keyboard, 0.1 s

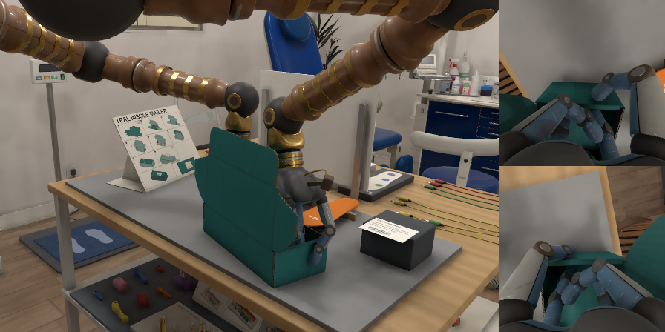R 109 433 810, 13 94 -33, -96 19 18, 36, tips 0 -29 180, -26 0 114, -1 27 185, -28 1 185. L -34 439 1037, -7 100 -1, 22 3 98, 26, tips 0 35 144, -27 0 110, 1 -11 180, -11 1 180. Base. Camera 1308, 1 29 96, 100 -3 0

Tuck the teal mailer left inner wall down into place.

R> x16 thumb 0 2 -2 middle 1 1 0 L> x3
